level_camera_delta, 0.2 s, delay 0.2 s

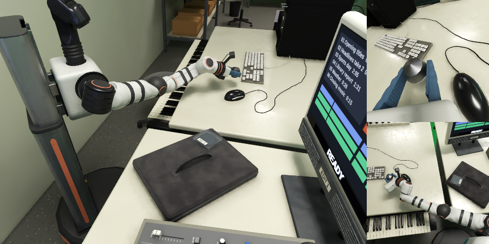R 275 557 1123, 84 40 37, 40 0 -92, 49. Camera 641, 0 61 79, 100 0 0

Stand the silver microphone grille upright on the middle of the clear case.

R500468499500500500495
